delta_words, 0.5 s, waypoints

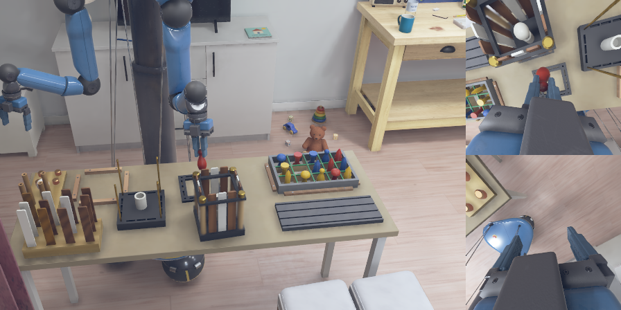R -860 1065 1643, -9 99 -6, -96 -7 28, 94. L -99 1008 1382, 7 96 -27, -96 14 25, 18. Base. Camera 1226, 1 59 81, 100 -1 0

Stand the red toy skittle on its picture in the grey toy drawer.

R right 0 L right 190 down 31 away 69 tipaway 9 ccw 8 tipright 2 close 17 B500500500
